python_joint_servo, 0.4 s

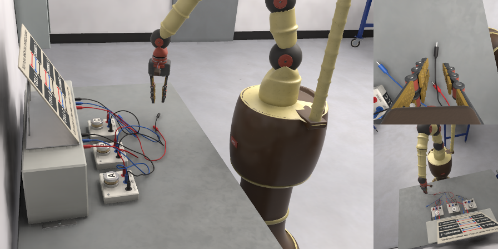R joints 30 15 35 98 -9 32 86, 468 -276 930, -3 -7 -100, -95 32 1, 30. Torso joints 277. Base. Camera 922 1386 1736, -30 -83 -48, -95 30 8
arm.servo_j([0.520, 0.261, 0.614, 1.705, -0.153, 0.555, 1.505])
arm.gripper.move(0.030)
torso.move(0.277)
base.move(0.000, 0.000, 0.000)

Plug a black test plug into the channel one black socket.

arm.servo_j([0.535, 0.353, 0.677, 1.658, -0.209, 0.455, 1.667])
